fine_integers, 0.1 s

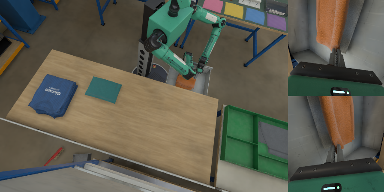R 327 61 720, 23 -54 -81, 31 -75 59, 7. L 482 129 713, 24 -54 -81, -32 74 -59, 3. Base. Camera 458 -928 2123, -18 33 -93, 77 63 8
32709,6074,71974,24748,4935,1708,687,48156,12944,71336,-5767,28092,-9111,333,0,0,0

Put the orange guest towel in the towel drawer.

32455,6818,70725,25104,5004,1629,454,47880,13601,70068,-5808,28312,-8614,0,1,1,1
